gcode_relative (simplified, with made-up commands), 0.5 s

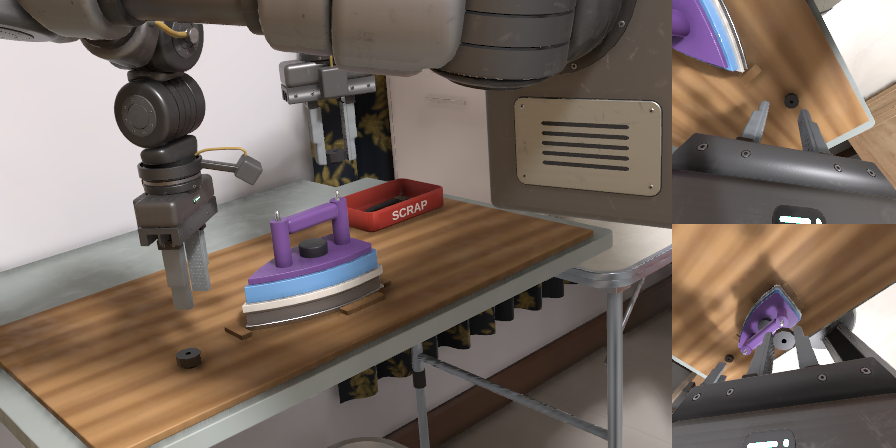R 470 -30 978, 0 0 -100, -62 -79 0, 28. L 500 213 878, 0 0 -100, -43 90 0, 42. Base. Camera -222 796 1237, 62 -72 -31, -78 -62 -10

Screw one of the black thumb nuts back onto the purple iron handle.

T1 G91 G1 X0.6 Y2.4 Z0.4 A0.1 B-0.1 C1.6 S0.0
T2 G91 G1 X0.5 Y15.0 Z-17.5 A0.2 B-0.1 C9.8 S41.8
